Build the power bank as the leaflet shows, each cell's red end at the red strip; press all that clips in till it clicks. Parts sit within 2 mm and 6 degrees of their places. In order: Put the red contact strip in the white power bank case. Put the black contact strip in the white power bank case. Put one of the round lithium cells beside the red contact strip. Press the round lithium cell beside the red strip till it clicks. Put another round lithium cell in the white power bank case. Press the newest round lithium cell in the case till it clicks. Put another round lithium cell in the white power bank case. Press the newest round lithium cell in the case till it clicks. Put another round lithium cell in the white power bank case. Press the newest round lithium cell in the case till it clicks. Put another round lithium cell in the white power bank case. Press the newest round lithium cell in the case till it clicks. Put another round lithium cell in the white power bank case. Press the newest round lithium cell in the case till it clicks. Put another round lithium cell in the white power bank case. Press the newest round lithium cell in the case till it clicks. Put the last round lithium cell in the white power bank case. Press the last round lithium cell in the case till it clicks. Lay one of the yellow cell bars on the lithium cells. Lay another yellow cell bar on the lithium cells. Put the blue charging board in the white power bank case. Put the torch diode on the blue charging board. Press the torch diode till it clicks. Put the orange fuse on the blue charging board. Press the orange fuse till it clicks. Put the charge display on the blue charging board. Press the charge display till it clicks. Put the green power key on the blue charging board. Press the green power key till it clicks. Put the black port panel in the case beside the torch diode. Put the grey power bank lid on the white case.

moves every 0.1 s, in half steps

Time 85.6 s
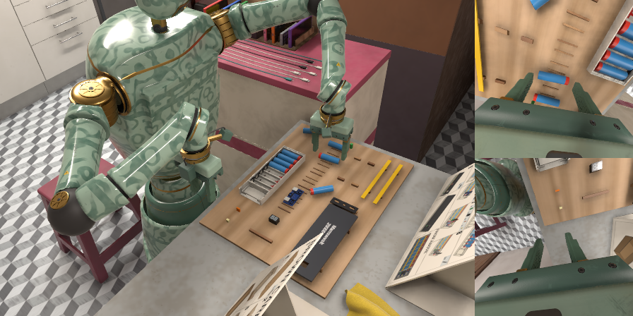C541 R463684421499600500577501437044e406646380 L549708480500600500416500554078e548616542

L498520499
hold
L499502502
hold
hold
L498500499500500500475
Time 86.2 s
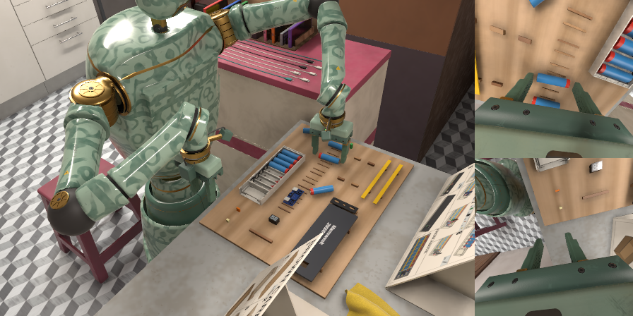C541 R464683421499600500577501437044e406646380 L549710481500600500416500554078e549617542

hold
hold
hold
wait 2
L499482502
L499466502
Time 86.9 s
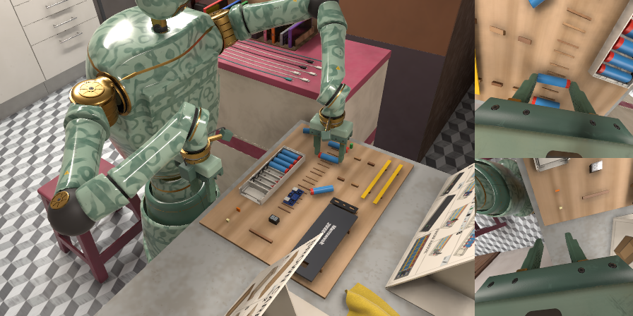C541 R464684421499600500577501437044e406647380 L549710480500600500416500554064e549616542

L499454502
L498454499500504500500
L490470497500522500500
L480488496500540500500
L471498493500562500500
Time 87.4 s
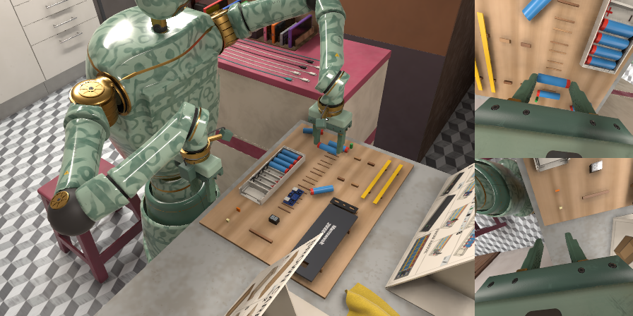C541 R464684421499600500577501437044e406647380 L547700480500600500426500567064e548613544

L464500488502578501500
L459500489502584501500
L459500489500586500500
L459500489500586500500e502512488
L459500489500586500500
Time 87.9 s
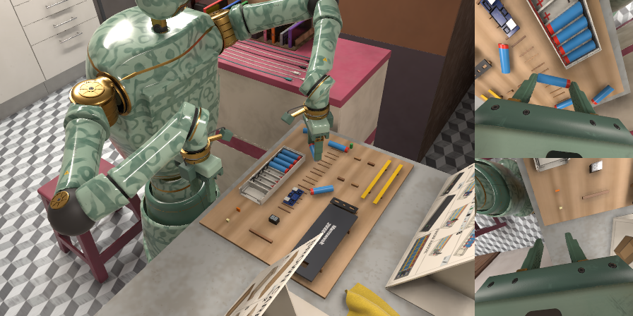C541 R464684421499600500577501437044e406647380 L538700477500600500489500599064e549617542

L459500489500586500500
L459498489500586500500
L459498489502586501500
L461500490500586500500
L459500489500588500500
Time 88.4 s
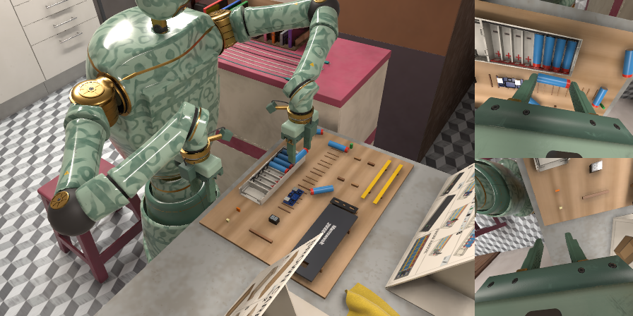C541 R463684421499600500577501437044e407647380 L526700473500600499573501569064e549622538

L459500489501588498500
L459500489501586498500
L459500489500586500500
L459498489500586500500
L461498490500586500500
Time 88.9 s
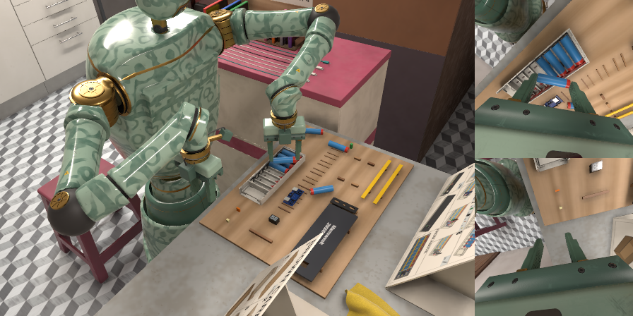C541 R464684421499600500577501437044e407647380 L515700470500600499600500491064e548627531

L463500490500582500500
L465502491500574500500
L475508494500550500500
L486514498500528500500
L494510500500512500500
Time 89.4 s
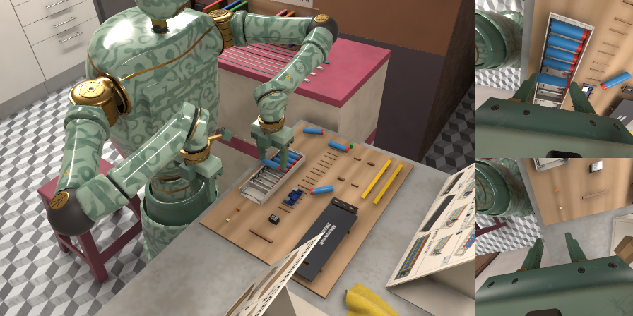C541 R463684421499600500577501437044e407647380 L507702468499600499580500439064e547632526

hold
hold
L506502500
L511508499
L508516501500498500500
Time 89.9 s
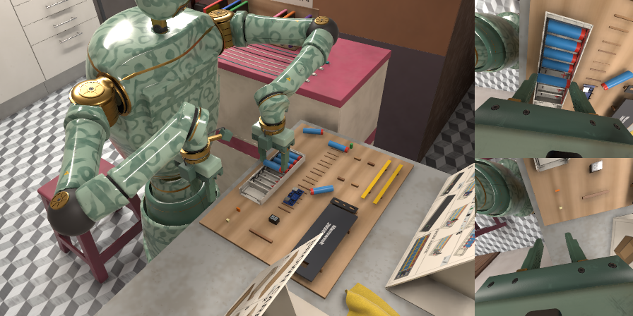C541 R464683421499600500577501437044e407647380 L508703468499600500578500437064e547634527

L502520501
L500516500
L500510500
hold
hold
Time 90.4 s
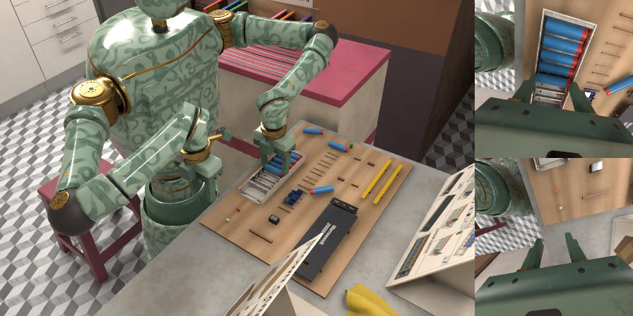C541 R463683421499600500577501437044e407647380 L509707468499600500578500438064e547636526

hold
L499500502
hold
L499500502
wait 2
L500500500500500500510
L500500500500500500505
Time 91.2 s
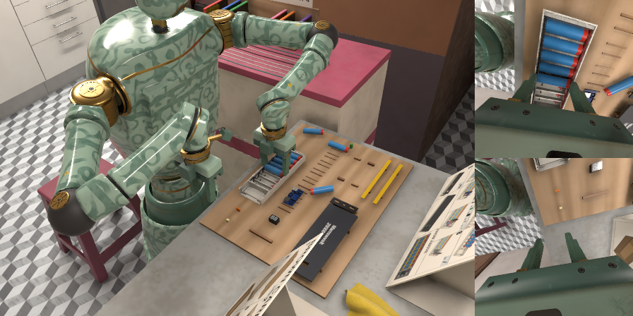C541 R464684421499600500577501437044e407647380 L509708468499600500578500438064e547636527

hold
hold
hold
hold
L497498501500500500475
hold
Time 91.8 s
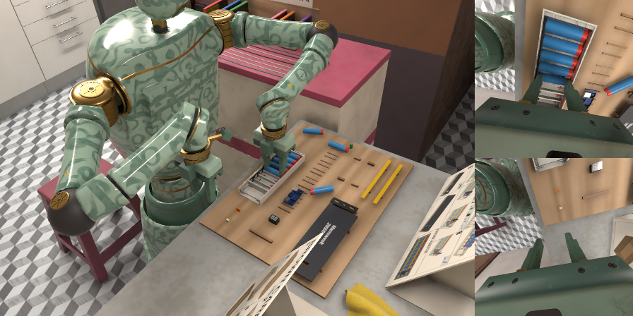C541 R464684421499600500577501437044e407647380 L509708468499600500578500438043e547636527

hold
hold
L500504500
L500510500501500498500
L498514499
L500518500
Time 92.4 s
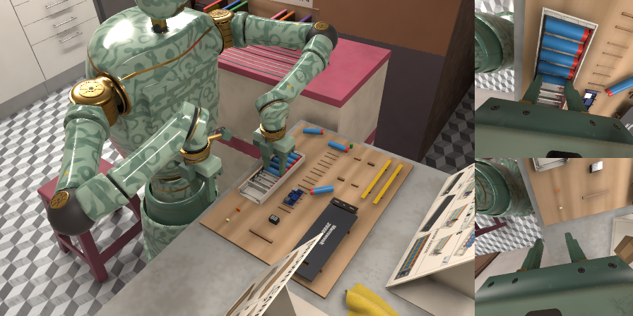C541 R463683421499600500577501437044e407646380 L509708468500600500578500438043e547637526

L500522500
hold
L500516500
L499504502
L499492502
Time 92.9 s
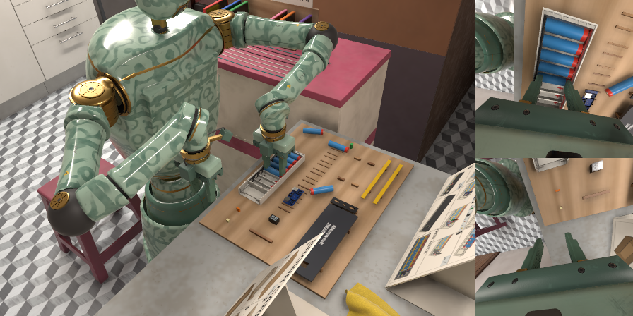C541 R464684421499600501577501437044e407647380 L509708468500600501578500438043e547637526

L499480502
L499476502
hold
hold
hold
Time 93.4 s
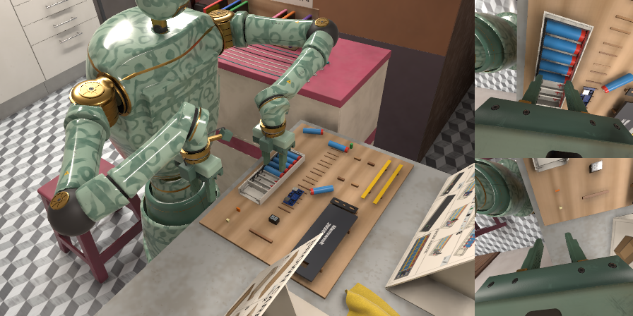C541 R464683421499600500577501437044e406647380 L509705468500600500578500438043e547634526

L506490508503498499534
L516484522503494497500
L537490549506486495500
L555496576511480493500
L567498593513476492500
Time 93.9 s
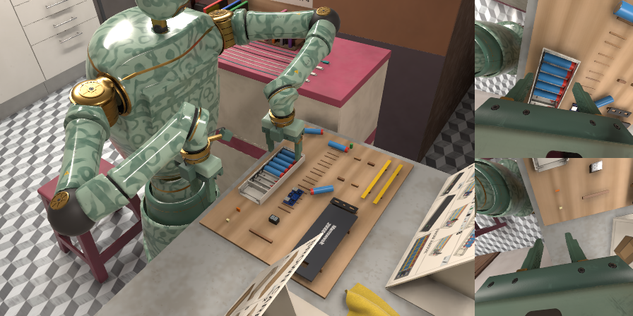C541 R464683421499600500577501437044e406647380 L516703478504600505584500445077e550630535

L571498598515472492500
L573498601515472492500
L573498601517472493500
L568498595516474495500
L562500587514476496500
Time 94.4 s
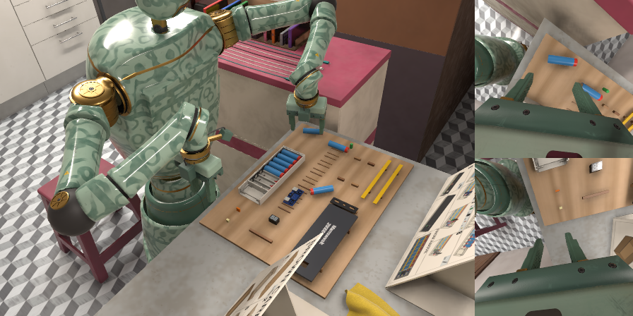C541 R464683421499600500577501437044e406647380 L536703505506598520595500469077e551627560

L541508561511482497500
L521516532507490498500
R498500499 L508510513
L503502505
hold
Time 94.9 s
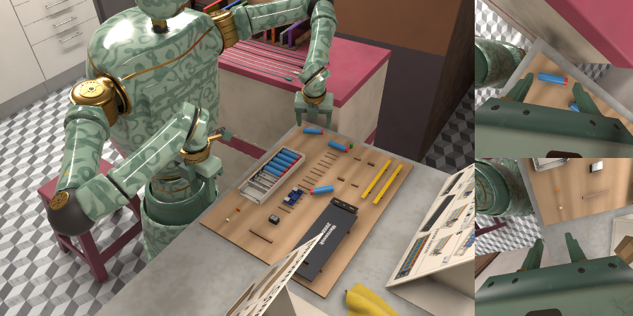C541 R463683421499600500577501437044e406647380 L542705514506597525597500477077e550628567

hold
L498510499
L498518499502500501500
L500522500
L500520500
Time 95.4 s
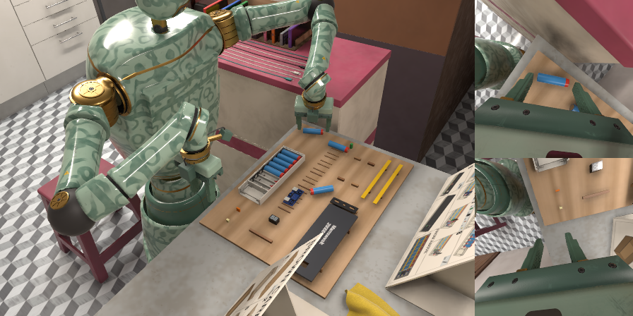C541 R463684421499600500577501437044e406647380 L542708514505596526597501477077e551630566

hold
L498502499
hold
hold
L500498500500500500475
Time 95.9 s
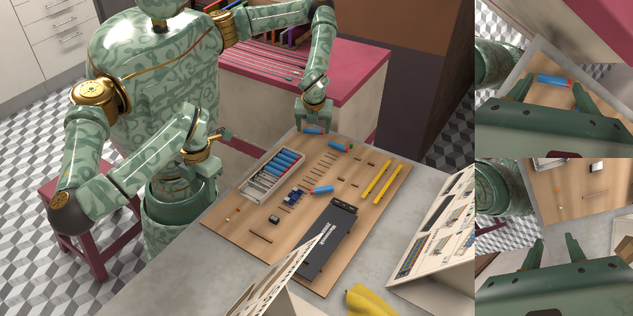C541 R463684421499600500577501437044e406647380 L542710514505596526597501477075e551631565

hold
hold
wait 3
L499482502
L497462501
L494452494498500499500
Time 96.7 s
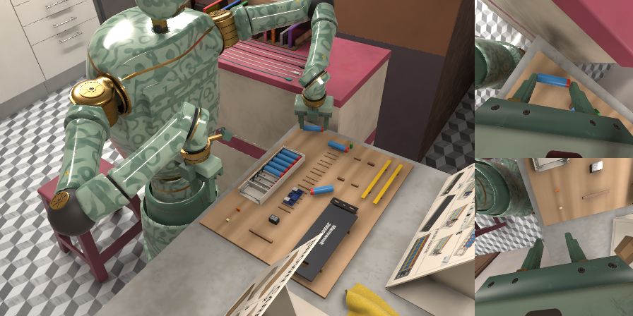C541 R463684421499600500577501437044e406647380 L542706514505597526597501477064e550628566

L485452481498504499500
L463470451493512502500
L443490421489520503500
L429500402488526505500
L421502393486528506500
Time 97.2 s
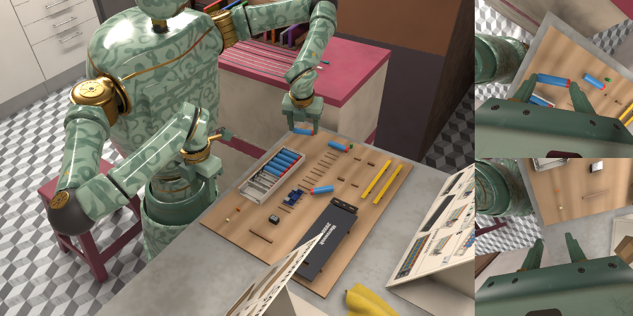C541 R463684421499600500577501437044e406647380 L533699500507598519594500466064e551624552

L419500392483528507500
L419500392482528509500e487522408
L422500395484526510500e482530410
L428502404485524508500e478528417
L447512430489518507500e481526441
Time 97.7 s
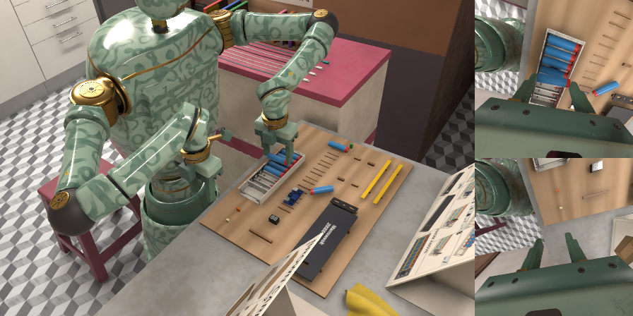C541 R463684421499600500577501437044e407647380 L510700469503600504581500442064e547629525

L470518461492510504500
L488512484
L497504497497502501500
hold
hold
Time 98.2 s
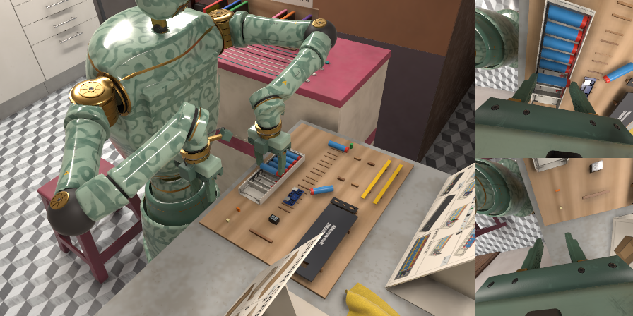C541 R463684421499600500577501437044e406647380 L506702464500600500578500438064e545633521

L496504501500502500500
L494508500
L496516501500502500500
L497522501
L500518500
